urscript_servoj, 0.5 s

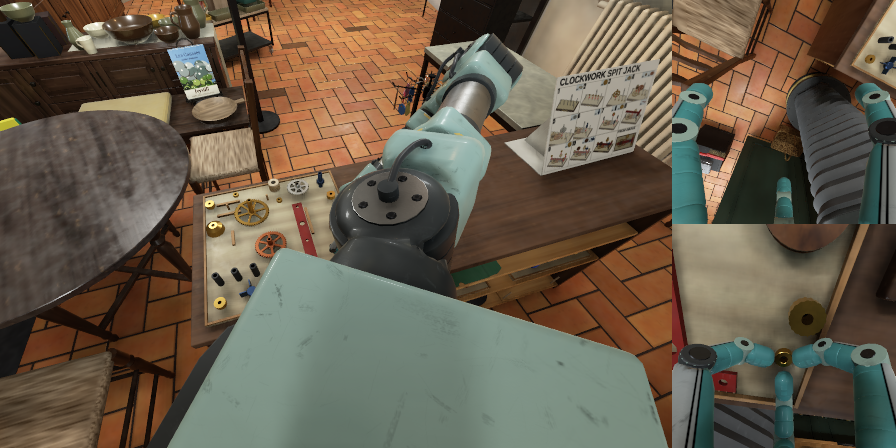R joints 76 103 -136 136 -155 59 17, 119 -437 14, 0 0 -100, -96 -30 0, 20, tips 0 -19 131, 15 9 131, -15 9 130. L joints 112 20 -93 91 -107 115 -57, 488 56 375, 0 0 -100, 0 -100 0, 142, tips 0 82 147, 71 -41 147, -71 -41 147. Torso joints 387. Base. Head -71 53. Camera 48 -73 653, 19 -57 -80, -95 -33 0
servoj([1.3331, 1.8047, -2.3783, 2.3813, -2.7112, 1.0354, 0.3006]) # right
rq_move(219) # right
set_thumb([0.000, -0.019, 0.131]) # right
set_index([0.015, 0.009, 0.131]) # right
set_middle([-0.015, 0.009, 0.130]) # right
servoj([1.9573, 0.3418, -1.6284, 1.5823, -1.8739, 2.0094, -0.9938]) # left
rq_move(0) # left
set_thumb([0.000, 0.082, 0.147]) # left
set_index([0.071, -0.041, 0.147]) # left
set_middle([-0.071, -0.041, 0.147]) # left
set_torso([0.387])
set_base([0.000, 0.000, 0.0000])
set_head([-1.2390, 0.9249])

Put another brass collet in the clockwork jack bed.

servoj([1.3027, 1.7795, -2.3808, 2.3665, -2.7332, 1.0024, 0.3479]) # right
rq_move(210) # right
set_thumb([0.000, -0.020, 0.132]) # right
set_index([0.018, 0.011, 0.133]) # right
set_middle([-0.017, 0.010, 0.132]) # right
servoj([1.9569, 0.3421, -1.6278, 1.5847, -1.8740, 2.0092, -0.9919]) # left
